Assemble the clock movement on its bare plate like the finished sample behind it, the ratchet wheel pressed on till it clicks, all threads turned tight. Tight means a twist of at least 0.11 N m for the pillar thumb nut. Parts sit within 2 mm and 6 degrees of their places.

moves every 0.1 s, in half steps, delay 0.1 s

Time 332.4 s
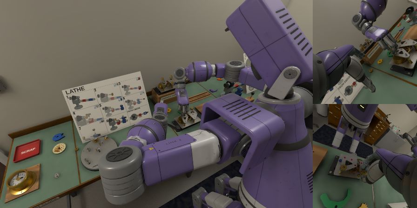C541 R544657414500600499525499403021t515528624i524564626m506565625r490540566e605598429 L512646394497589546492545411096t515512623i524395624m506394625r490460566e487581287

R498500500504440498500
R500500502504478498500
hold
R500500502502500500500
Rt500503500i500496500m500497500
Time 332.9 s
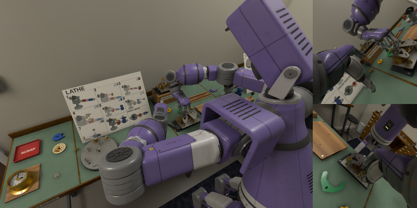C541 R544656414501600499567499426021t515528624i524564626m506565625r490540566e594597422 L512646394497589546492545411096t515512623i524395624m506394625r490460566e487581287

Rt500504500i500494500m500495500
Rt500504500m500495500
Rt500504500i499494500m500495500
Rt500504501i499499500m500497500
Rt500499500i499498499m500499499
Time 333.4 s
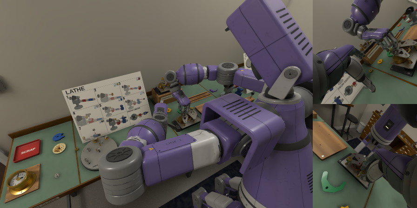C541 R543656414501600500567499426013t515532624i524560626m506560626r490540566e594597422 L512646394497589546492545411096t515512623i524395624m506394625r490460566e487581287

Rt501506498i499495498m500496498r500500499
Rt501512495i499491497m499493497r500500497
R500502500500510500500t502516494i498490496m499491496
R500502502500550500500r500500497e535498527
R500502502502590502500t502515495i498490497r500500497
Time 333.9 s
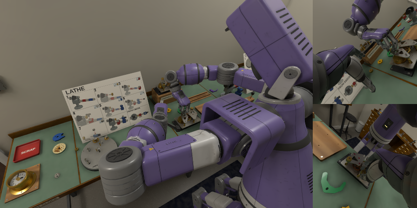C541 R543657414501600500562500421009t515534624i524558625m506557625r490540563e594597422 L512646394497589546492545411096t515512623i524395624m506394625r490460566e487581287

R500500502500610502500m500494498
R502500502500614500500r500500497e603506555
R502500502500612500500r500501497
R502502502500612502500e606490540
R502502502498610502500
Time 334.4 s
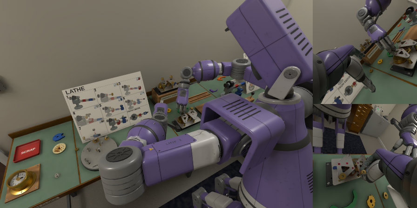C541 R544657414501600501467501406008t514535623i525558626m506558625r490541559e617598435 L512646394498589546492545411096t515512623i524395624m506394625r490460566e487581287

R502502502500606502500i497490496m500493497r500501498e574454521
R500502500500588502500
R502502500500570502500e525442506
R502502500498560502500
R502502500500558500500e496446496
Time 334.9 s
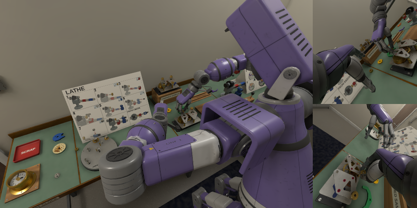C541 R544657414501600501408501460009t514534624i524558626m506557625r490542556e633586440 L512646394497589546492545411096t515512623i524395624m506394625r490460566e487581287

R502500500500558500500
R502502498500560500500
R502502498500560500500
R500502498500572500500e486536499
R500502498500594500500
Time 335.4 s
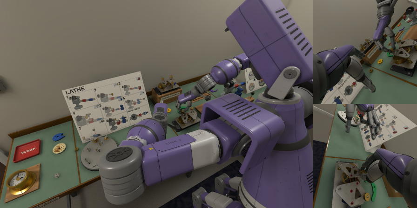C541 R544657414500600500401500514009t514535624i524558626m506558625r490542556e633583440 L512646394497589546492545411096t515512623i524395624m506394625r490460566e487581287

R500500498500610500500e437538488
R498500498500612500500
R498500498502612498500e405532469
R498500498502614498500
R498500498502586498500e428528464
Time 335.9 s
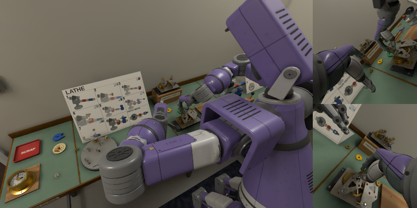C541 R544657414500600499458500591009t514534624i524558625m506557625r490542556e617592436 L512646394497589546492545411096t515512623i524395624m506394625r490460566e487581287

R500500498502544498500
R500500498t505516495m500494497r500501499
R500500498500502500500
Rt504513496i499492497m500495497
Rt504514495
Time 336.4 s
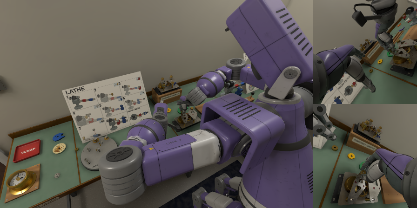C541 R544657414500600500486500599009t514534624i524558625m506557625r490543555e608596431 L512646394497589546492545411096t515512623i524395624m506394625r490460566e487581287

R498500498500498498500t502507498i499496499m500497499
R498500500500496498500t499500500i499500500m500500501
R498500500498470500500t500499500i499501500m500501500
R500500500498428500500t500498500i500502500m500501500e555474529
R502502500500400500500t501498500i500502500m500502499
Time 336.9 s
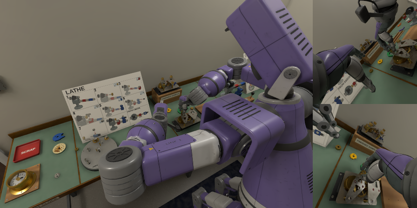C541 R543657414500600500470500595012t513532624i524559626m506560626r490543555e610595433 L512646394497589546492545411096t515512623i524395624m506394625r490460566e487581287

R502500500500392500500t500498500i500503500m500502500e587468532
R502500500498390500500t500497500i500503500m500504500
R502500502498390498500e572466516
R502500502498402500500t500499500i500503500m500503500r500498504e547456508
R500500502498424502500r500498505e518446500
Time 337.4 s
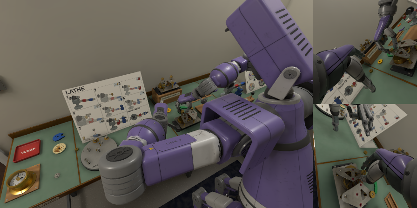C541 R544657414501600500403501526019t514529624i524563626m506564625r490543555e630586440 L512646394497589546492545411096t515512623i524395624m506394625r490460566e487581287

R500500502498438500500t501500500r500499505
R500498504498444500500r500499506
R498500504500446500500r500499505
R496498504500446502500r500499504e502528504
R498500500500446500500r500500502e513568509
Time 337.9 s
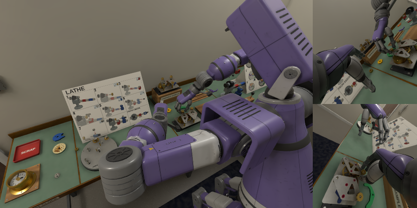C541 R544657414501600501405501469021t515529624i524565626m506565625r490540564e631575439 L512646394497589546492545411096t515512623i524395624m506394625r490460566e487581287

R502502500500448500500e509582505
R500500500500436500500r500500501e492588497
R500500500500414500500
R500502500500396500500
R498502500500388500500
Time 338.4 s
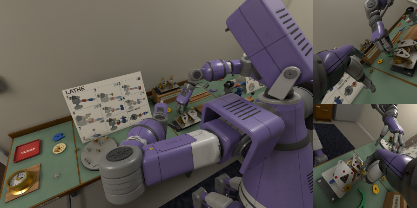C541 R544657414500600500443500418021t515529624i524565626m506565625r490540566e629595439 L512646394497589546492545411096t515512623i524395624m506394625r490460566e487581287

R498500500500390500500
R498500498500390500500e391496454
R498500500502390500500
R498500500504388500500
R498500500504408498500
